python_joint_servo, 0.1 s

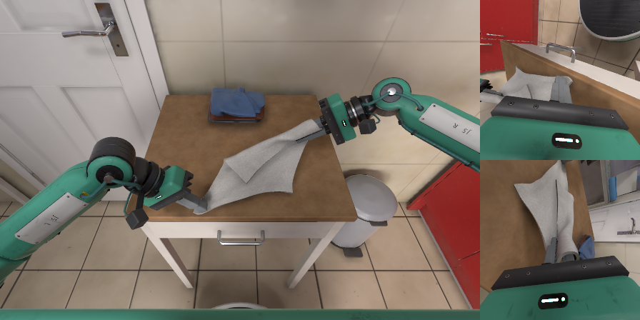R joints 62 56 -65 105 -60 57 44, 563 -152 876, 0 84 -55, 20 54 82, 9. L joints 29 43 -38 135 -103 80 66, 393 89 818, 0 -65 -76, 1 76 -65, 0. Torso joints 510. Base. Head 0 50. Camera 131 0 1296, 64 0 -77, 0 -100 0
right.servo_j([1.081, 0.977, -1.133, 1.829, -1.041, 1.001, 0.769])
right.gripper.move(0.009)
left.servo_j([0.508, 0.758, -0.656, 2.354, -1.798, 1.403, 1.155])
left.gripper.move(0.000)
torso.move(0.510)
base.move(0.000, 0.000, 0.000)
head.move(0.001, 0.872)

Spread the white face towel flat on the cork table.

right.servo_j([1.091, 0.979, -1.140, 1.838, -1.065, 1.008, 0.769])
right.gripper.move(0.010)
left.servo_j([0.508, 0.758, -0.660, 2.352, -1.799, 1.409, 1.157])
left.gripper.move(0.005)
